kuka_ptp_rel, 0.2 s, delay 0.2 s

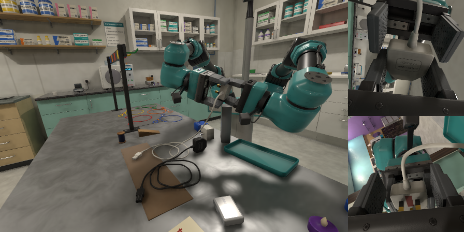R joints -10 68 37 55 69 5, 832 49 214, 7 95 -31, -19 -29 -94, 66. L joints 3 70 42 86 96 -11, 791 60 218, -8 -95 31, 19 29 94, 49. Camera 1313 182 292, -81 -52 -29, -52 85 -6

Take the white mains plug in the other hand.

R: PTP_REL {A1 1.12, A2 -1.44, A3 1.24, A4 -0.10, A5 1.00, A6 -0.51}
R: GRIP(71.1)
L: PTP_REL {A1 0.18, A2 0.13, A3 -0.25, A4 -0.06, A5 0.18, A6 0.10}
L: GRIP(39.8)
